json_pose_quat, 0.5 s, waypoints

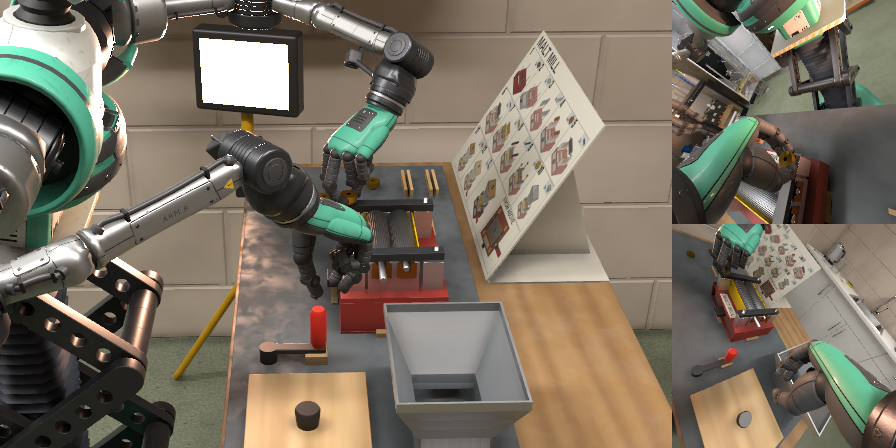R 414 -269 203, 0 0 -100, 82 57 0, 18, tips 15 31 124, 23 63 125, 6 64 125, -10 40 66, -21 39 60. L 454 71 146, 1 -2 -100, 78 62 -1, 16, tips 18 -31 124, 24 -62 125, 7 -63 125, -10 -42 56, -22 -42 51. Base. Camera 385 -1299 858, 3 87 -49, 100 -4 0
{"right": {"position": [0.414, -0.269, 0.203], "rotation": [0.001, -0.466, -0.885, 0.001], "gripper": 0.018, "thumb": [0.015, 0.031, 0.124], "index": [0.023, 0.063, 0.125], "middle": [0.006, 0.064, 0.125], "ring": [-0.010, 0.040, 0.066], "little": [-0.021, 0.039, 0.060]}, "left": {"position": [0.454, 0.071, 0.146], "rotation": [0.009, 0.433, 0.901, -0.008], "gripper": 0.016, "thumb": [0.018, -0.031, 0.124], "index": [0.024, -0.062, 0.125], "middle": [0.007, -0.063, 0.125], "ring": [-0.010, -0.042, 0.056], "little": [-0.022, -0.042, 0.051]}, "base": [0.000, 0.000, 0.000]}

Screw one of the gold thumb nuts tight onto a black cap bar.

{"right": {"position": [0.414, -0.270, 0.203], "rotation": [0.002, -0.466, -0.885, 0.000], "ring": [-0.010, 0.041, 0.065], "little": [-0.022, 0.039, 0.060]}, "left": {"position": [0.456, 0.068, 0.147], "rotation": [0.008, 0.675, 0.738, -0.008], "gripper": 0.021, "thumb": [0.017, -0.028, 0.124], "index": [0.024, -0.064, 0.125], "middle": [0.007, -0.066, 0.125]}}
